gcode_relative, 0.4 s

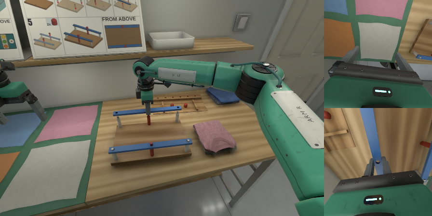R 654 -3 117, 1 0 -100, -100 -2 -1, 23. L 529 403 220, 0 0 -100, 1 -100 0, 110. Base. Head -7 38. Camera 141 -8 526, 78 -9 -61, -12 -99 0

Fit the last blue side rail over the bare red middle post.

T1 G91 G1 X0.8 Y0.1 Z-7.7 A0.0 B0.0 C0.0 S0.3
